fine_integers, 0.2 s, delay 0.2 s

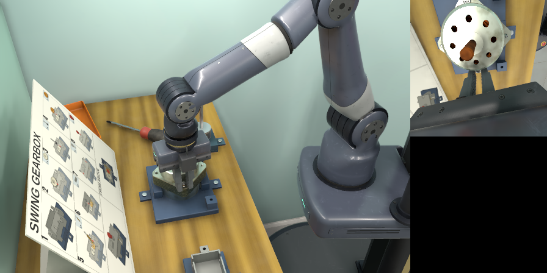R 475 184 84, -1 -1 -100, -93 -37 1, 14. Base. Camera 417 885 791, 1 -77 -63, -100 0 -1
47530,18355,8378,25931,-17517,17,1362,0,0,0

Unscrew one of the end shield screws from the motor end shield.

47818,18371,8383,20100,-23989,41,662,-9,9,0
